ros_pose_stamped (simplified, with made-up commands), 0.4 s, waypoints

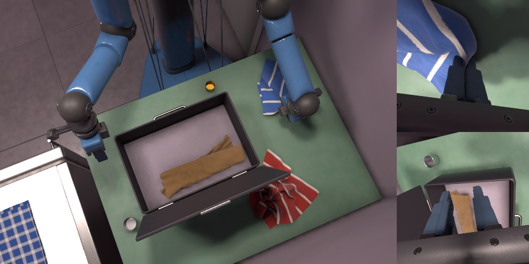R 399 -403 288, 31 -8 -95, -95 -2 -30, 31. L 429 228 30, -24 0 -97, 97 2 -24, 6. Base. Camera 674 -210 1339, -21 8 -97, 37 93 0
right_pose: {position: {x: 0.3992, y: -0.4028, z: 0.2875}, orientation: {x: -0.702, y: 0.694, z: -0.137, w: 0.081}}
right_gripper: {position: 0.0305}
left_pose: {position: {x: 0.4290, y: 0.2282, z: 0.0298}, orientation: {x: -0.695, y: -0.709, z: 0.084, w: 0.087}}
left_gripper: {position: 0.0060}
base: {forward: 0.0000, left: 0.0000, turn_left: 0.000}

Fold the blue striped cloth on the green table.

right_pose: {position: {x: 0.4042, y: -0.3213, z: 0.2814}, orientation: {x: -0.703, y: 0.696, z: -0.126, w: 0.072}}
right_gripper: {position: 0.0335}
left_pose: {position: {x: 0.4300, y: 0.2292, z: 0.0306}, orientation: {x: -0.695, y: -0.709, z: 0.082, w: 0.083}}
left_gripper: {position: 0.0210}
base: {forward: -0.0001, left: 0.0000, turn_left: 0.000}
